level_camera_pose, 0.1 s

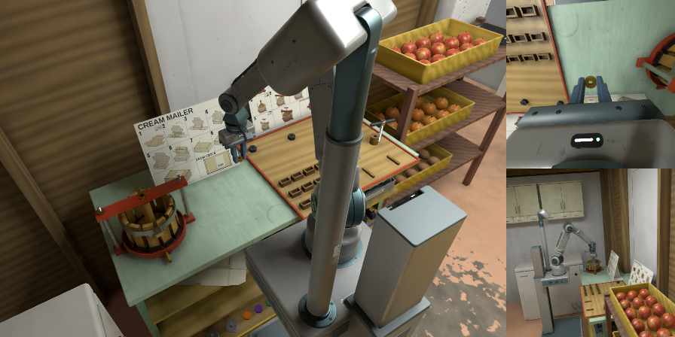R -82 782 921, 0 100 1, -85 1 -53, 21. Base. Camera 1005, -3 67 74, 100 5 0
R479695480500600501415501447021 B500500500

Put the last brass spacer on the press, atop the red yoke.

R464692475500600500416500446000
